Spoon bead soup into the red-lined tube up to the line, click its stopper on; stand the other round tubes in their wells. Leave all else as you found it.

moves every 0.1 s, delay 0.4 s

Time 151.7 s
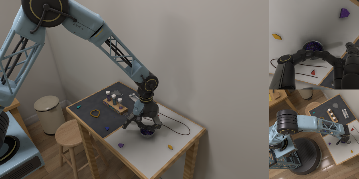C534 R506679435500600500410500543000t500489657i530608670m500508660r470615666e437523404

Rt500499500i500502498m500499499r500503497
Rt500496500i500507495m500503500
Rt500493500i500512491m500508500r500513490
Rt500492500i500512491m500509500
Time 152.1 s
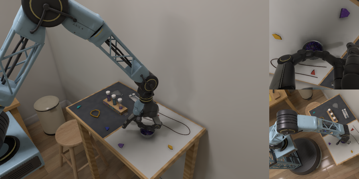C534 R506679436500600500410500543000t500488657i530610668m500508660r470612667e437523404

Rt500495500i500509493
Rr500508493
Rm500501500
hold
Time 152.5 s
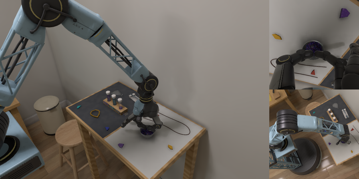C534 R506679436500600500410500543005t500484657i530618662m500512660r470614666e437523404

R498498501m500499500
R496494505500499500500r500501499
R489489513500496500500
R480486522500493500500
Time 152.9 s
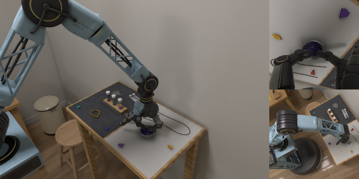C534 R506679436500600500410500543013t500481657i530625657m500518660r470624658e437523404

R472489531500491500500
R466495538500489500500e482492516
R464501542500488500500e485495520
R463503543500488500500
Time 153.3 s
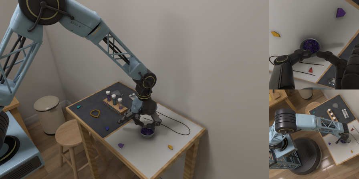C534 R503676439500600500408500540013t500480657i530625657m500517660r470624658e435522404

R463503542500489500500
R464503541500489501500
R469503537500491501500
R477505529501494500500
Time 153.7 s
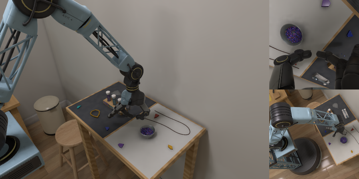C534 R489674453500600500403500526013t500480657i530625657m500517660r470623658e428518409

R485507523501496500500
R490508519
R494507515
R496506510
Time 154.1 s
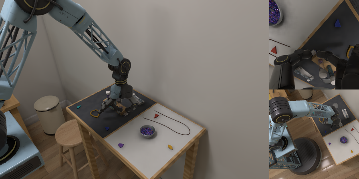C534 R476675468500600499401500512013t500481657i530625657m500517660r470623658e424518416

R498506506
R499506503
R500506501
R500504500
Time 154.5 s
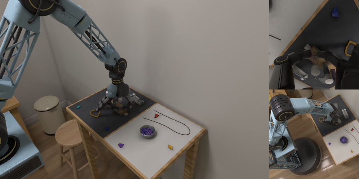C534 R472678476500600500400500510013t500481657i530625657m500517660r470623658e424519421

R500503500
hold
hold
hold
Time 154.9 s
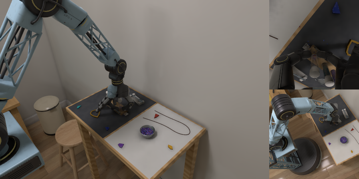C534 R471681477500600500400500510013t500481657i530625657m500517660r470623658e425521423

Rt500503500m500497500
R500501500t500505500m500495500
hold
Rt500504500m500495500
Rt500503500m500495500
Rt500503500m500495500
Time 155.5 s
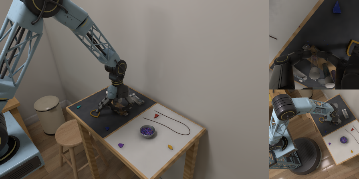C534 R471681477500600500400500510011t500481657i530625657m500516660r470623658e425521423

Rt500504500m500496500
Rt500504500
Rt500504500
Rt500501499i500499501m500497498r500501499
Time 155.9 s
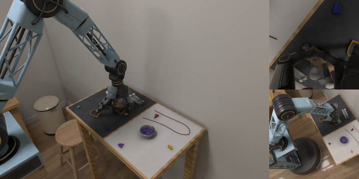C534 R471682477500600500400500510000t500486658i530625657m500510660r470623658e425521423

Rt500502498i500495504m500494497r500497503
Ri500492507r500493506
Ri500492507r500492507
Ri500492506r500492506
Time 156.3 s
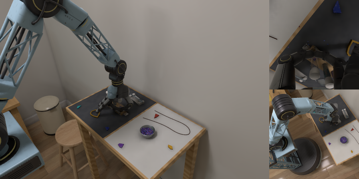C534 R471682477500600500400500510000t500489658i530625657m500508660r470623658e425521423

Ri500493505r500494504
Rr500496503
Ri500494504r500494504
Ri500493504r500494504
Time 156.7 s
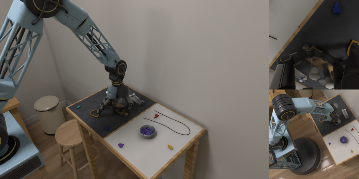C534 R471682477500600500400500510000t500488657i530618663m500507660r470617664e425521423

Rr500497502
Ri500495503r500498501
Ri500495503r500498501
Ri500495503
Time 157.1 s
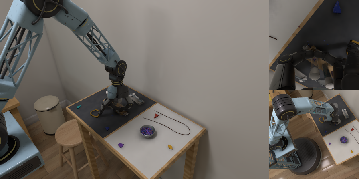C534 R471682477500600500400500510000t500488657i530610668m500507660r470610669e425521423

R500498499i500497502r500497501
R500495499r500497501
R500490497i500499500r500497501
R499485493i500500499r500496502
R505484484500504500500i500500499
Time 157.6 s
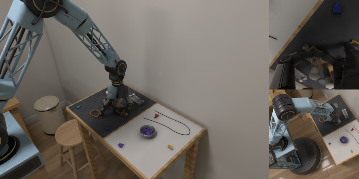C534 R471682477500600500400500510000t500488657i530602673m500507660r470606671e425521423

R514488475500510500500i500499500
R524494468500515500500i500499500e501497489
R529498465500518501500
R532499465500519500500t500501500i500503499m500497499r500503499
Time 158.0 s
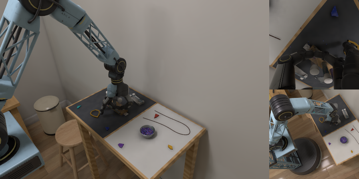C534 R471677475500600500400500510000t500488657i530600674m500507660r470601673e423519421

R533500464499520500500i500507497r500506497
R533500464499520500500t500502499i500508496m500496498r500507496
R532500465500520500500i500502499m500495497r500502498
R531502465500520500500t500503498i500498501r500498501
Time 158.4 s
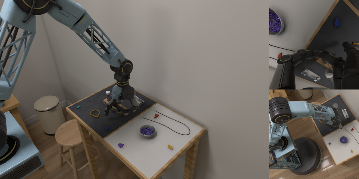C534 R481675463500600501405500531000t500488657i530599673m500507660r470600674e423517416

R528505468500519500500i500495503m500495497r500496502
R524508472499517500500t500501499i500498501m500497498r500499501
R520508475499515499500i500502499r500503498
R515507480500512499500i500505497r500505497
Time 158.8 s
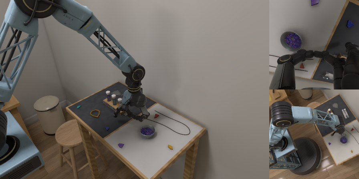C534 R494675449500600501417499556000t500488658i530606670m500507660r470605671e428519411

R510504487500508499500t500501499i500506497m500498498r500505497
R506502493500505500500i500504497m500498499r500504498
Rt500501499i500503498
Rr500502499
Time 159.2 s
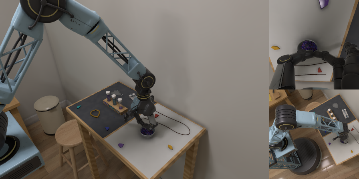C534 R504678438500600500432500574000t500488658i530604672m500507660r470605671e434522409

hold
hold
hold
hold
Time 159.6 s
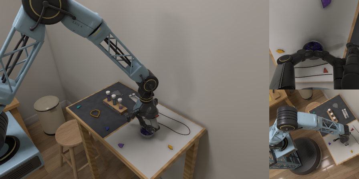C534 R506679436500600500437499578000t500487657i530609669m500507660r470610669e435523408

hold
Rt500499500i500502499m500500499r500502499
Rt500494500i500507495m500507500r500507495
Rt500488500i500512491m500514500r500512491
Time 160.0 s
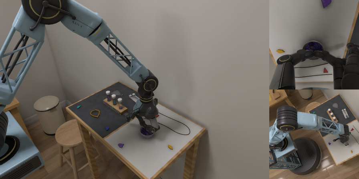C534 R506678436500600500437500578000t500487657i530610668m500507660r470610668e435523408

Rt500487501i500513490m500515501r500512490
Rt500491500
hold
Rm500502500r500502498
hold
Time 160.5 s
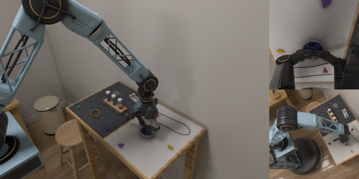C534 R506678436500600500437500577006t500483657i530616664m500513660r470616664e435523408

Rt500500501
hold
hold
hold
R500500500500507500500
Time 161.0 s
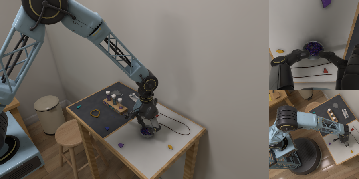C534 R506678436500600500437500577026t500474658i530625657m500523661r470624657e435523408

R500500500500519500500e495500512
R500500500500533500500
R499500501499545500500
R500500500499553500500
R500500500499556500500
R500500500500556500500
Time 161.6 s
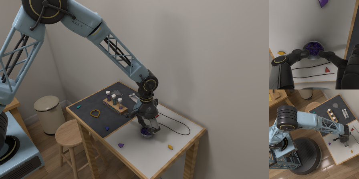C534 R506679435500600501446499584026t500474658i530625657m500523661r470624657e435523410

R500499500500555499500
R500500500499555500500e490505527
R500500500499554500500
R499500501499551500500
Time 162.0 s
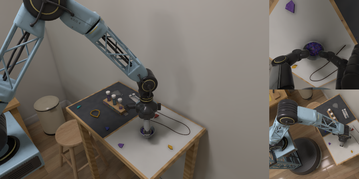C534 R506679435500600500512500599026t500474658i530625657m500524661r470624657e431524419

R497497501500535500500
R494495504500518500500
R489491507500511500500
R484488512500513500500
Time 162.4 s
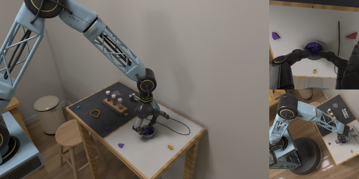C534 R506679436500600500578500563026t500474658i530625657m500524661r470624657e428526429

R479489515500517500500
R477494517499519500500e476495517
R476499518499520500500e477497518
R475500519500520500500e478498517
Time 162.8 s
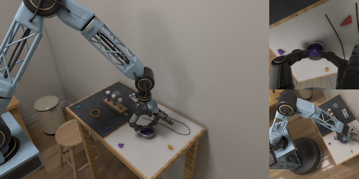C534 R504677437500600500595500531026t500475658i530625657m500524661r470624657e424525433

R475501518500520500500e479498514
R475501517500519500500e479498514
R475502518500519500500
R475502518500520500500
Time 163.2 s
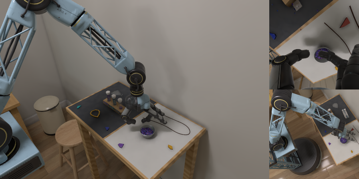C534 R495674443500600500600500505026t500475658i530625657m500524661r470624657e414523438

R475502518500520500500
R475502518500520501500
R475501518500519501500
R475503519500519500500
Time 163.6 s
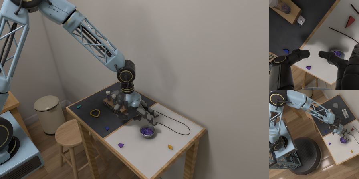C534 R485674450501600501598500478026t500475658i530625657m500524661r470624657e405522443

R475508522500518500500
R476513524500517500500
R479517523499515500500
R482517521500513500500
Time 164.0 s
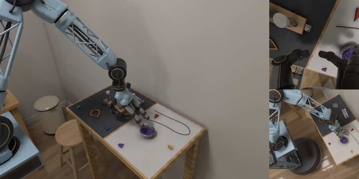C534 R475675457500600501587500451026t500475658i530625657m500524661r470624657e397521448

R487514516500509500500
R493511509
R497508504500501500500
R499507501
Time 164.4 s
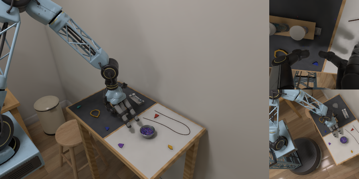C534 R465680466500600500573500432026t500475658i530625657m500524661r470624657e389524455

R500506500
R500505500
R500503500
hold
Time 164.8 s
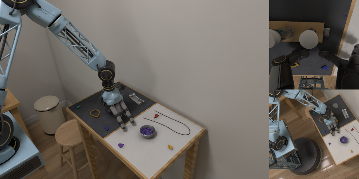C534 R461685470500600500567499426026t500475658i530625657m500524661r470624657e387527459

hold
hold
hold
hold
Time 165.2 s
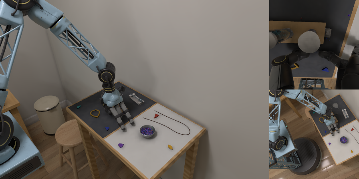C534 R461687470500600500567500426026t500475658i530625657m500524661r470624657e389528460

hold
Rt500502500m500498500
R501500500t500505500m500494500
hold
Rt500504500m500494500
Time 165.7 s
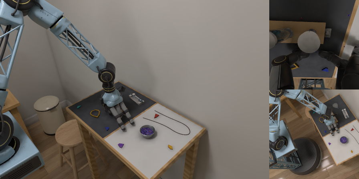C534 R461687470500600500567500426026t500475658i530625657m500524661r470624657e389528460

Rt500503500m500494500
Rt500503500m500494500
Rt500503500m500494500
Rt500504500m500494500
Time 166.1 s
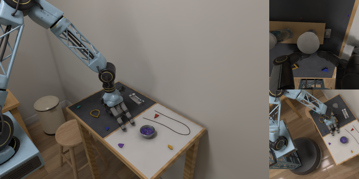C534 R461687470500600500567500426017t500478658i530625657m500519661r470624657e389528460

Rt500504499m500494499
Rt500505499m500494499
Rt500505500m500494500
Rt500504500m500495500
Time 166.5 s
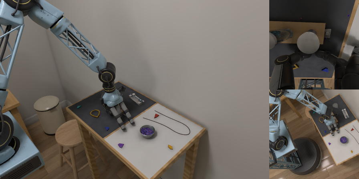C534 R461687470500600500567500426008t500481658i530625657m500512661r470624657e389528460

Rt500505500
Rt500505499
Rt500506499
Rt500506499
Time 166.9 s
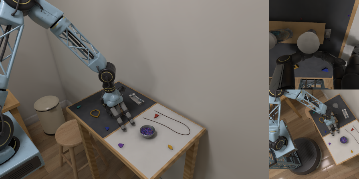C534 R461687470500600500567500426000t500486658i530625657m500506661r470624657e389528460

R500498500t500506499
R500494500t500506498e495498499
R501488498t500502498m500496497e493495496
R502483495t500503497i500498502m500493496r500497503e493492493
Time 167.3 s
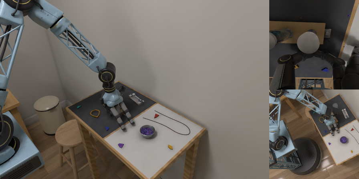C534 R461687470500600500567500426000t500488659i530625657m500507662r470624657e389528460

R505477492500501500500t500504497i500494505m500491495r500494505e493488488
R509473488500502500500t500505497i500491507m500491495r500493506e495488486
R518477482500505500500t500502498m500498497r500492506e502492489
R528483476500508500500i500496503m500499498e511498494
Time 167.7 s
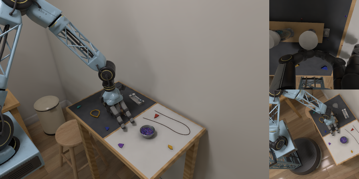C534 R461684470500600500567500426000t500489660i530625657m500508662r470624657e387527459

R536492471500512501500t500501498i500501500r500499501e521506499
R539497470500514501500t500502498i500501500m500496497r500501500
R541500468500516500500i500497502r500499501
R541500469500516500500i500499501r500496503
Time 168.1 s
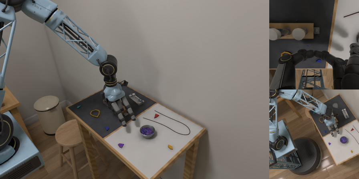C534 R467674464501600500564500423000t500489659i530616664m500508661r470617663e386523454

R540501469500515499500m500497498r500498502
R538502471500514499500i500499501r500497502
R533505474500513499500t500501499i500500499
R529508477500512500500i500500499r500499500e526517505
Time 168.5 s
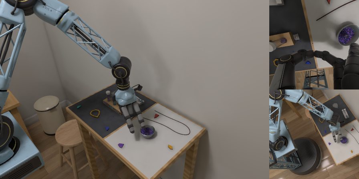C534 R483673453500600500547501412000t500489658i530615665m500508661r470616664e395526454

R525511480500511500500i500501499m500497498r500499500
R522512482500510500500i500496503r500499501
R517509486500507499500r500498501
R510506490500505499500
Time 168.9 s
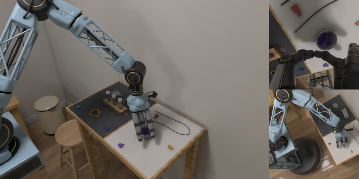C534 R497674442500600501529501404000t500489658i530615665m500508660r470612667e408531455

R505502496
Rt500501499m500498499
hold
Ri500499500
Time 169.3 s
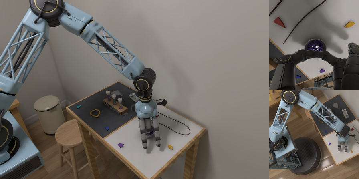C534 R506678435500600500517501402000t500489658i530612667m500508660r470611668e417538456

Rm500498498
R498498502t500500499i500501499m500499499r500502499
R494494504500499500500t500496500i500507495m500504500r500507495
R486489510500496500500t500491500i500512492m500509500r500512491
R476485517500494500500t500490500i500512491m500511500r500511491
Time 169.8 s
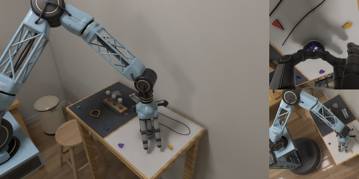C534 R506679435500600501516501401000t500489658i530610668m500508660r470610668e418538456

R466487526499491500500t500493500i500509493m500508500r500508494
R459494531499488500500m500503500r500505496
R455502534500486501500t500499500e465487504
R454504534500486501500
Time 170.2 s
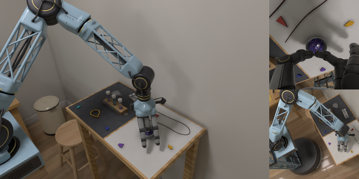C534 R503676437500600501519501402006t500484658i530618662m500513660r470618662e415536456

R455505535500486501500t500501500m500499500
R456505534500486500500
R460508532500488500500
R467511529500491500500t500501501m500499500
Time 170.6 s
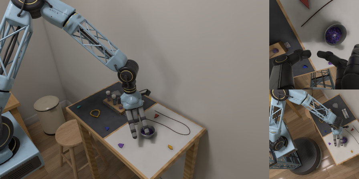C534 R486674449500600500535500406016t500479657i530625657m500519660r470625657e401529456

R474515526500494501500
R480518522500496501500
R485516517500497501500
R491513511
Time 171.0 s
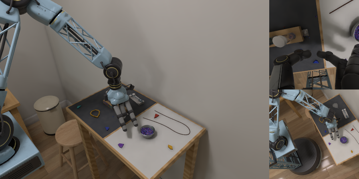C534 R469677462501600500551500414015t500480657i530625657m500518660r470625657e389525456

R497509505e501505506
R499508501501500500500e502504505
R500507500
R500506500
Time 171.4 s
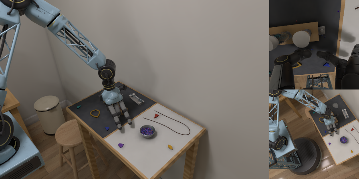C534 R461683470500600499556500417014t500480658i530625657m500517660r470625657e385527460

hold
R500501500
hold
hold
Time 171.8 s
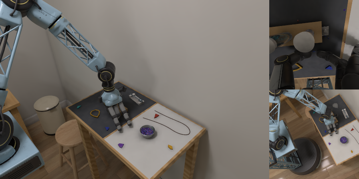C534 R460686471500600500556500417014t500480658i530625657m500517660r470625657e386529462

hold
R500500500t500503500m500497500
Rt500505500m500495500
hold
R501500500t500504500m500495500
Rt500504500m500495500
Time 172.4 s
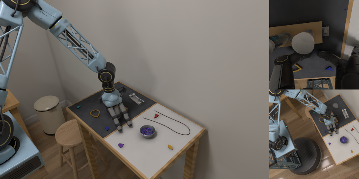C534 R460687471500600500556500417014t500480658i530625657m500517660r470625657e387530462

Rt500504500m500495500
Rt500504500m500495500
Rt500504499m500495500
Rt500505499m500495500
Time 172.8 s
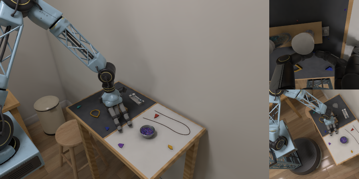C534 R461687471500600500556500417004t500485658i530625657m500512660r470625657e387530462

Rt500505499m500495499
Rt500505499m500495499
Rt500506499
Rt500502498m500496497
